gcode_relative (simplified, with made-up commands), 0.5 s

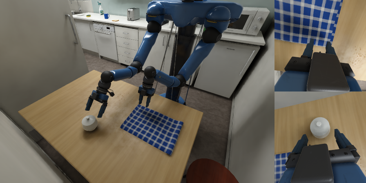R 823 -207 834, 69 1 -72, 2 -100 0, 94. L 564 -13 791, 31 1 -95, 3 -100 0, 44. Camera 1093 292 1402, -64 -43 -64, -55 83 -1

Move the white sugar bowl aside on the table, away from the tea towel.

T1 G91 G1 X9.5 Y0.3 Z-16.2
T2 G91 G1 X0.0 Y2.0 Z-18.4 A-0.1 B-0.5 C-0.5 S43.6
